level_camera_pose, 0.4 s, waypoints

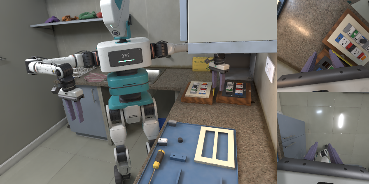R -367 492 878, 0 100 0, -87 0 49, 46. L 472 547 1220, 1 100 0, -39 0 92, 54. Base. Camera 666, -4 39 92, 99 11 0
R408623470500600500413500549046 L618637555501600500461500592054 B500500500

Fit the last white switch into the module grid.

L596637534500600500507500600054
